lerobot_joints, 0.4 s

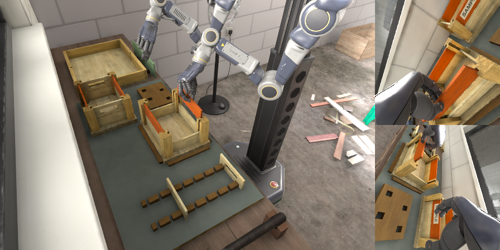R joints 53 26 -18 104 50 -103 -84, 455 -350 1027, 36 -19 -91, 46 89 0, 61, tips 15 9 124, 24 84 126, 6 84 125, -10 40 66, -22 39 60. L joints -66 22 14 96 -48 -98 26, 407 -12 971, 4 39 -92, -100 5 -3, 3, tips 14 -37 124, 23 -56 125, 6 -55 125, -10 -43 56, -22 -42 51. Torso joints 678. Base. Camera 783 668 1550, -34 -65 -68, -88 48 -1
{"right_j1.pos": 52.9, "right_j2.pos": 26.4, "right_j3.pos": -17.6, "right_j4.pos": 103.7, "right_j5.pos": 49.5, "right_j6.pos": -103.3, "right_j7.pos": -83.7, "right_grip.pos": 63, "right_thumb_x.pos": 14.9, "right_thumb_y.pos": 8.8, "right_thumb_z.pos": 124.1, "right_index_x.pos": 24.0, "right_index_y.pos": 84.4, "right_index_z.pos": 125.7, "right_middle_x.pos": 6.3, "right_middle_y.pos": 84.3, "right_middle_z.pos": 124.8, "right_ring_x.pos": -9.7, "right_ring_y.pos": 40.4, "right_ring_z.pos": 65.9, "right_little_x.pos": -21.6, "right_little_y.pos": 39.1, "right_little_z.pos": 59.7, "left_j1.pos": -65.7, "left_j2.pos": 21.6, "left_j3.pos": 14.5, "left_j4.pos": 96.0, "left_j5.pos": -48.2, "left_j6.pos": -98.2, "left_j7.pos": 25.7, "left_grip.pos": 3, "left_thumb_x.pos": 14.4, "left_thumb_y.pos": -37.2, "left_thumb_z.pos": 124.1, "left_index_x.pos": 23.1, "left_index_y.pos": -55.6, "left_index_z.pos": 124.8, "left_middle_x.pos": 5.9, "left_middle_y.pos": -55.1, "left_middle_z.pos": 125.0, "left_ring_x.pos": -10.0, "left_ring_y.pos": -42.6, "left_ring_z.pos": 55.9, "left_little_x.pos": -21.8, "left_little_y.pos": -41.6, "left_little_z.pos": 50.9, "t1.pos": 678.0, "forward.pos": 0.0, "left.pos": 0.0, "turn_left.pos": 0.0}

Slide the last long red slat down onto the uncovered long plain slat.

{"right_j1.pos": 52.9, "right_j2.pos": 26.4, "right_j3.pos": -17.6, "right_j4.pos": 103.7, "right_j5.pos": 49.5, "right_j6.pos": -103.3, "right_j7.pos": -83.7, "right_grip.pos": 63, "right_thumb_x.pos": 15.0, "right_thumb_y.pos": 8.9, "right_thumb_z.pos": 124.2, "right_index_x.pos": 23.9, "right_index_y.pos": 84.6, "right_index_z.pos": 125.7, "right_middle_x.pos": 6.2, "right_middle_y.pos": 83.6, "right_middle_z.pos": 124.7, "right_ring_x.pos": -9.7, "right_ring_y.pos": 39.9, "right_ring_z.pos": 66.3, "right_little_x.pos": -21.4, "right_little_y.pos": 39.1, "right_little_z.pos": 59.8, "left_j1.pos": -65.8, "left_j2.pos": 17.8, "left_j3.pos": 14.3, "left_j4.pos": 91.5, "left_j5.pos": -47.1, "left_j6.pos": -93.2, "left_j7.pos": 31.7, "left_grip.pos": 0, "left_thumb_x.pos": 14.8, "left_thumb_y.pos": -49.5, "left_thumb_z.pos": 120.0, "left_index_x.pos": 22.2, "left_index_y.pos": -49.3, "left_index_z.pos": 122.6, "left_middle_x.pos": 5.5, "left_middle_y.pos": -47.6, "left_middle_z.pos": 121.3, "left_ring_x.pos": -10.1, "left_ring_y.pos": -42.9, "left_ring_z.pos": 55.7, "left_little_x.pos": -21.4, "left_little_y.pos": -41.6, "left_little_z.pos": 50.8, "t1.pos": 678.0, "forward.pos": 0.0, "left.pos": 0.0, "turn_left.pos": 0.0}
